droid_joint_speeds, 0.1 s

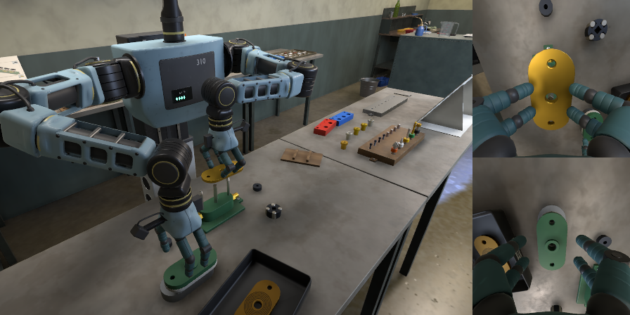R joints 101 64 -114 108 -90 75 45, 451 -292 88, 0 0 -100, -100 2 0, 69, tips 19 -43 131, 19 43 131, -19 43 131, -19 -43 131. L joints 83 6 -87 105 -97 95 93, 327 -70 136, 0 0 -100, 99 -10 0, 42, tips 19 29 113, 19 -29 113, -19 -29 113, -19 29 113. Torso joints 732. Base. Camera 834 -503 554, -63 60 -49, 70 72 -2

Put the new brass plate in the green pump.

[0.00, -0.01, 0.00, 0.00, 0.00, 0.00, 0.01, 0.38, 0.000, 0.000, 0.000, 0.000, 0.000, 0.000, 0.000, 0.000, 0.000, 0.000, 0.000, 0.000, -0.08, -0.14, -0.10, -0.18, -0.07, -0.08, 0.12, 0.76, 0.000, 0.000, 0.000, 0.000, 0.000, 0.000, 0.000, 0.000, 0.000, 0.000, 0.000, 0.000, 0.000, 0.000, 0.000, 0.00]
